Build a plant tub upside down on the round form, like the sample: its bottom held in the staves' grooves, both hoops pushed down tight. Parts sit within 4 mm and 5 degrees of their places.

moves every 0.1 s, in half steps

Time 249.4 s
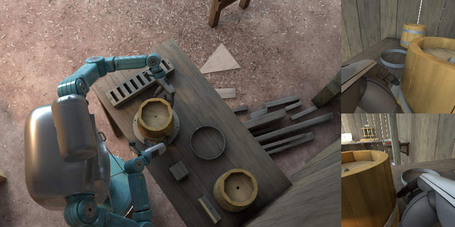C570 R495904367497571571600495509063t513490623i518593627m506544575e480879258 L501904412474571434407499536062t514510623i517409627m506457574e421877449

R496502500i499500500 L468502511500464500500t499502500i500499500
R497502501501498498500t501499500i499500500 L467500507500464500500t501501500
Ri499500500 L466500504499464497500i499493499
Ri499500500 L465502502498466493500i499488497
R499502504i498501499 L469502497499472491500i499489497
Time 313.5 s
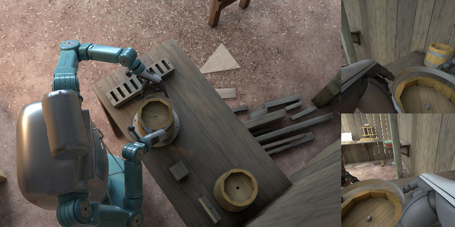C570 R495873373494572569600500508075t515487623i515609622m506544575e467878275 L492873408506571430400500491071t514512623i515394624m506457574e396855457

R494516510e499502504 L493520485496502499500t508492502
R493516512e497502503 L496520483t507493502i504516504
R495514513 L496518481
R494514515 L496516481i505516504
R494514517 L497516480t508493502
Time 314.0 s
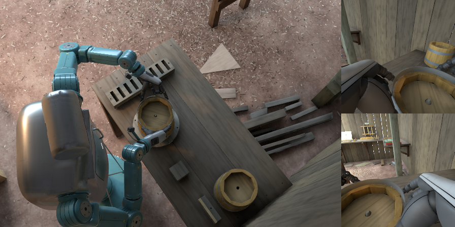C570 R494878373494573568600500509075t514486623i515609622m506544575e466879273 L491878408507571430400500491072t512513622i514395624m506457574e394857455

R495512519 L498516478
R495512519502500501500 L497516475
R494512521 L497516475i506516504
R494518521502500501500i505481505 L497520475496502500500
R494522521t515526505 L497522475t509492502i507516505
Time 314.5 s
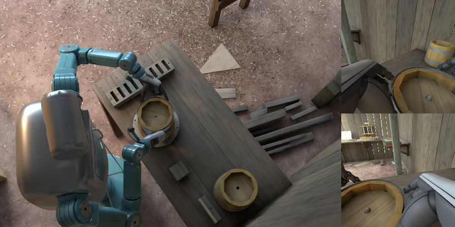C570 R494881373495573568600499508075t514486622i513609622m506544575e465879273 L492881407507571430400500490074t511514622i514394623m506457574e394859454

R495524519i506481506 L497524475t509492502
R494524521i507481506 L497524475t509493501
R494522521 L498522478i508518505
R494520521t514526505 L498522478t509494501
R494516521i508480506 L498520478t506494501
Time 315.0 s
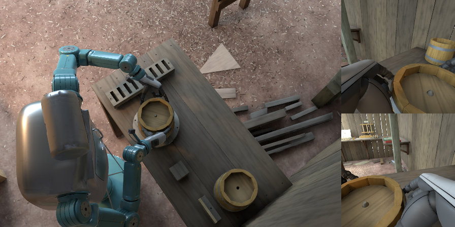C570 R494885373494573568600501508076t516486622i513609622m506544575e463880272 L491885407507570429400500490074t512514621i515392622m506457574e393860453

R493512523 L498516478t505494501
Rt513526505 Lt507494501
R495506524i508481506 Li508518505
Rt512526505
hold
Ri509481505
Rt512526505
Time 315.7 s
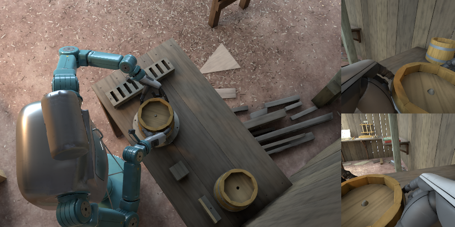C570 R494886373494573568600500508076t516485622i515609622m506544575e462881271 L492886407507570429401500490075t512514621i515392622m506457574e393861453

Rt511526505 Lt508493502
Ri508481506
Rt511526506
Lt508492502
Rt510525506
hold
Rt510526506
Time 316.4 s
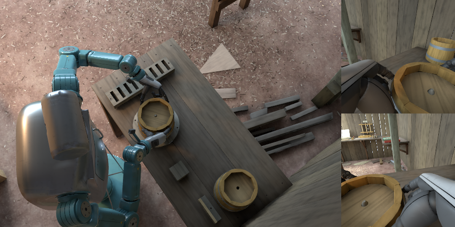C570 R494886373495573568600501507076t516485622i515609622m506544575e462881272 L492886407507570429401500490075t512514621i515392622m506457574e393861453

Lt508491503
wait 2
Rt510527506 Lt509490503i507518505
Lt509489503
hold
Lt509490503
Rt510528505
hold
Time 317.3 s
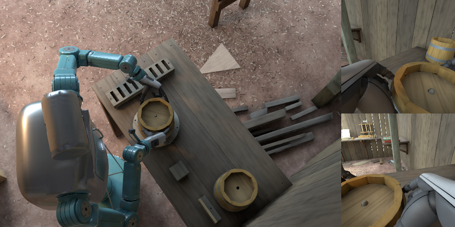C570 R494886373495573568600501507076t515485622i515609622m506544575e462881272 L492886407507571429401500490075t511515621i515392623m506457574e393861453

hold
Rt510529505
Lt510490503
hold
Rt510530506
hold
Rt510529506 Lt510491502
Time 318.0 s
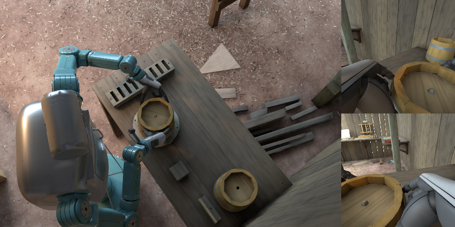C570 R494886373495573568600501507076t515485622i515609622m506544575e462881272 L492886407507571430401500490075t511515621i515392623m506457574e393861453

Rt511529506
hold
Lt510492502
Lt510493502
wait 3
Rt511530506
hold
Rt511530505 Lt511492502
hold
Ri508480506
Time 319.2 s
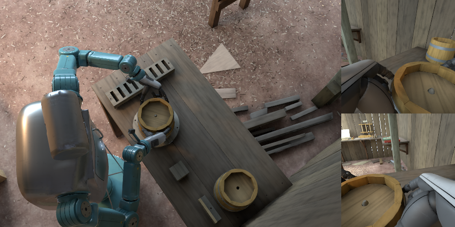C570 R494886373495573568600501507076t515486622i515610622m506544575e462881272 L491886407508571430401500490075t511514621i515392622m506457574e393861452

hold
hold
Rt512531505
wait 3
Rt512530506
Rt512529506
Rt512528506
hold
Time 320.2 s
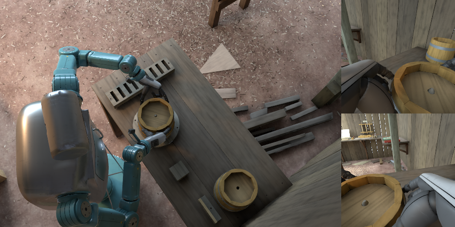C570 R494886373495573568600501507076t515486622i515610622m506544575e462881272 L491886407508571430401500490075t511514621i515392622m506457574e393861452

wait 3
Rt512528506
hold
Rt511528505
hold
hold
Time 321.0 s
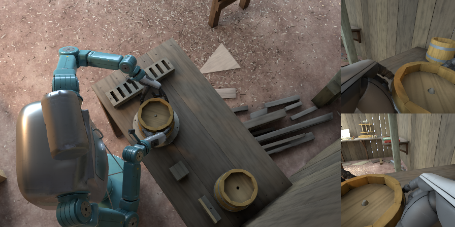C570 R494886373495573568600500507076t515486622i516610622m506544575e462881272 L491886407508571430401500490075t511514621i515392622m506457574e393861452

hold
Rt511529505
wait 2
Lt512492502
Rt512530505
Ri507480506
hold
Rt512530506
Rt512529506
Rt511528506
Lt512492503
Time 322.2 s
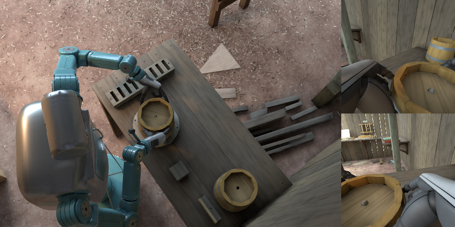C570 R494886373495573568600500507076t515486622i515610622m506544575e462881272 L491886407508571430401500490075t512514621i515392622m506457574e393861452

Rt512528506
hold
Rt512528506 Lt512491503
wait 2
Rt512528505 Li506518505
Lt511492502
Rt512529505
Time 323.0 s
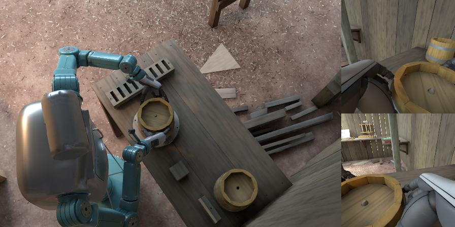C570 R494886373495573568600500507076t515485622i515610622m506544575e462881272 L492886407507571430401500490076t512515621i515392622m506457574e393861453

hold
Lt511493501
hold
Rt512530505
Lt510494502
hold
Lt510493502
hold
Lt510492502
Rt512529506
Rt511528506i506480506
Rt511527506 Lt510492502
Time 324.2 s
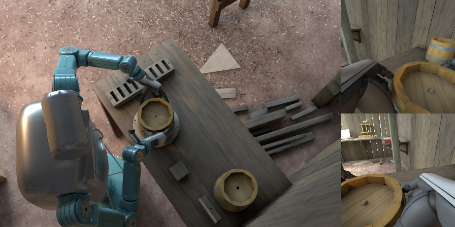C570 R494886373495573568600500507076t515486622i515610622m506544575e462881272 L492886407508571430401500490076t512515621i515391622m506457574e393861452

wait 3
Rt512528506
hold
R494504521t512528505 L498504478t511492503
R494508521 L498508478t511491503
R494512521 L496512477
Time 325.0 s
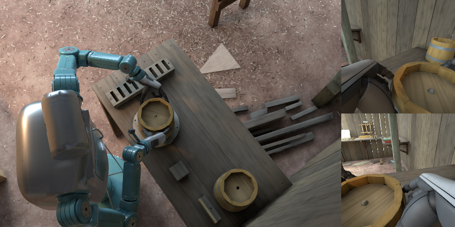C570 R494886373495573568600500507076t515486622i515610622m506544575e462881271 L492886407508570429401501490076t512515621i515392622m506457574e393861452

R494516521 L496516477t511491502
R496518522e499502508 L498518478t511491502i507519505
R496516522t512529505e500500511 L498514478
Re498502512 L498510478t510492502
Lt509491503
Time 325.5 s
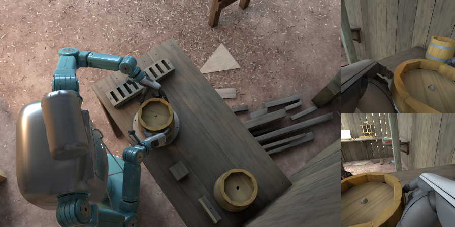C570 R494888373495573569600500508076t516485622i516610622m506544575e462881270 L491888407508570429401501490076t513514621i516391622m506457574e393861452

Rt510530506
hold
R493506523 Lt509490503
Rt511529506
Li506519505
hold
Rt510530506 Lt509491502
Li505519505
hold
Lt509492502
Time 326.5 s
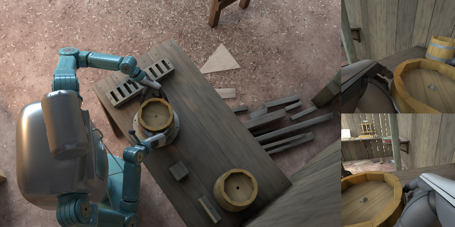C570 R494888373494573568600501508076t515486622i515610622m506544575e462881270 L491889407507570429400500490076t513515621i516391622m506457574e393861452

Rt511530505
hold
Lt509492502
hold
Rt511531505
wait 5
Rt511530506
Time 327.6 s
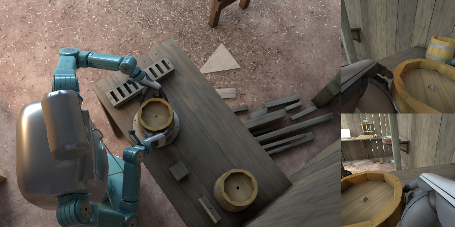C570 R494889373494573568600501508076t515486622i515610622m506544575e462881270 L491889407507570429400501490076t513515621i515391622m506457574e393862452

Rt511529506
Rt511528506
hold
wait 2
Rt511528506
hold
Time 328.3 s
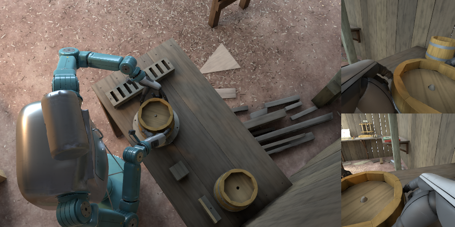C570 R494889373494573568600501508076t515486622i515610622m506544575e462881270 L491889407507570429400501490076t513515621i515391622m506457574e393862452

Lt508492502
Rt511529505
hold
hold
hold
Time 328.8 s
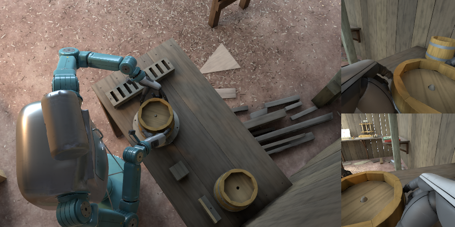C570 R494889373494573568600501508076t515486622i515610622m506544575e462881270 L491889407507570429401500490076t512515621i515391622m506457574e393862452

hold
Rt511530505
hold
Lt509492502
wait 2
Rt512531506
hold
Rt512530506
Lt509491503
hold
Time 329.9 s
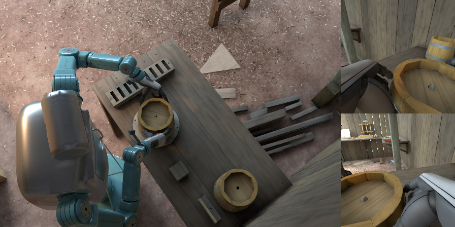C570 R494889373495573568600500508076t514486622i515610622m506544575e462881271 L491889407508570429401501490077t512516621i515391622m506457574e392862452

hold
Rt513529506
hold
Rt513529505
Lt510491502
hold
Rt513530505
hold
Lt509493502
hold
Ri505480506
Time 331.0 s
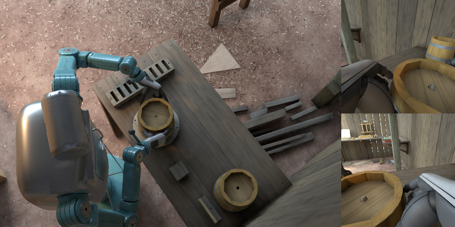C570 R494889373495573568600500508076t515486622i515610622m506544575e462881270 L491889407508570429401501490076t512515621i515391622m506457574e392862452

Rt513531505 Lt510492502
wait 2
Ri506480506
Rt513530506
Lt509492502
Rt513529506
Lt510491503
hold
Rt513529506
Rt514529506
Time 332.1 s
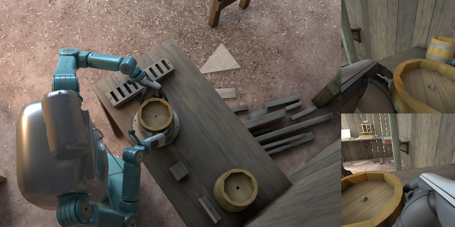C570 R494889373495573568600500508076t515486622i515610622m506544575e462881270 L491889407508570429401501490077t512516621i515391622m506457574e392862452

Rt514528505
hold
Rt514529505
Lt510491502
hold
Rt514530505
Ri507480506 Lt510492502
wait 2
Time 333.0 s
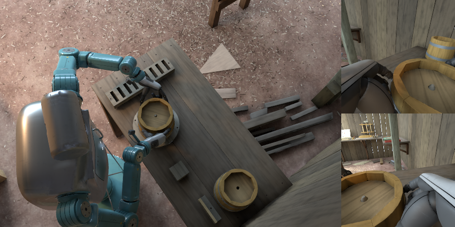C570 R494889373495573568600500508076t515486622i515610622m506544575e462881270 L491889407508570429401501490076t512515621i515391622m506457574e392862452

Rt514531505
Lt509492502
R496502522
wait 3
Rt514530505
hold
Rt513529506
Lt510491503
Rt513528506
hold
hold
Rt513529506
hold
